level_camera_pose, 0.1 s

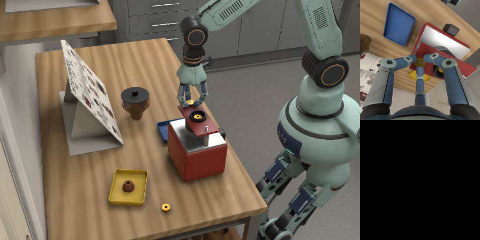R 51 786 1112, 0 100 1, 27 1 -96, 19, tips 0 -18 146, 16 9 146, -15 9 146. Base. Camera 1002, 1 61 79, 100 -2 0
R513696528500600501527501404019t500500500i500500500m500500500 B500500500

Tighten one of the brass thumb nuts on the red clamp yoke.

R513696528500600501477501403004t500517491i478488487m520488487
